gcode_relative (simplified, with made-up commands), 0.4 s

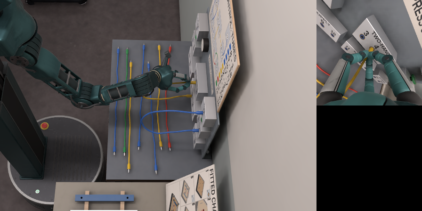R 651 46 1027, 88 10 -46, 25 -92 28, 0, tips 0 -9 153, 1 1 150, -8 5 153. Base. Camera 426 -769 2428, 7 45 -89, 100 -3 6

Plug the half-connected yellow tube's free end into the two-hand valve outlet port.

G91 G1 X-14.5 Y0.5 Z-1.4 A0.0 B0.0 C0.0 S47.5
M100 (thumb) 0.0 1.5 -1.5
M100 (index) -1.2 -0.6 -2.3
M100 (middle) 1.0 -1.0 -2.5
